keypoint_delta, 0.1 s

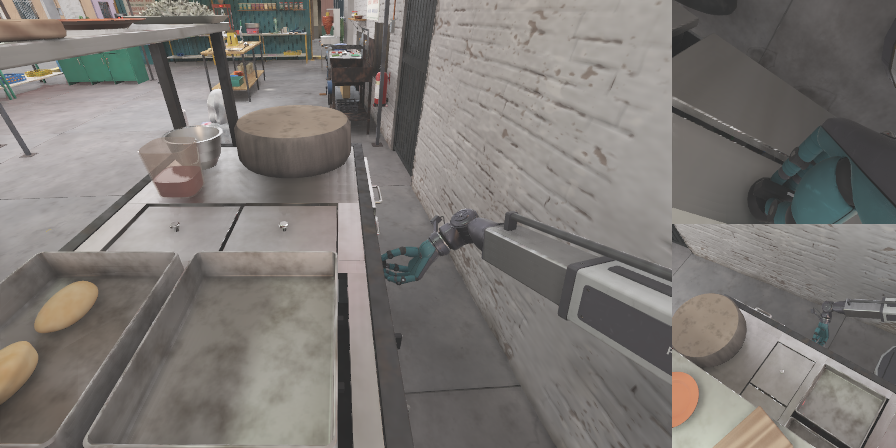R 126 555 612, -100 0 1, 0 97 -25, 11, tips 14 34 123, 21 57 122, 3 62 126, -12 70 120, -28 72 108. Camera 1443, 0 57 82, 100 1 0

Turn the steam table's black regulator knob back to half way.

R500500500500496502500505500t500499500i500502501m500502500r500502500l500502500
